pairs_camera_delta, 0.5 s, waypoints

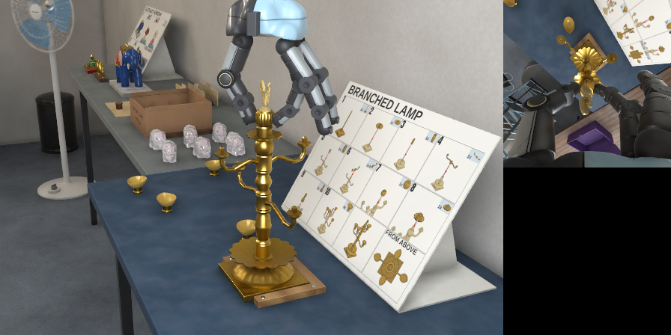R 21 -85 910, -1 94 34, 94 12 -32, 22, tips 0 -25 176, 30 96 176, 0 21 178, -30 99 175. Base. Camera 522, 1 -94 -34

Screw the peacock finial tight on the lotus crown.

position x=-1 y=+1 z=-1 rotation rx=-0.3 ry=+50.5 rz=+18.5 grip=-15 thumb thumb_x=+0 thumb_y=+9 thumb_z=-3 index index_x=+0 index_y=+0 index_z=+0 middle middle_x=+0 middle_y=-14 middle_z=-5 ring ring_x=+0 ring_y=-3 ring_z=+1 | base forward=+0 left=+0 turn_left=+0.0
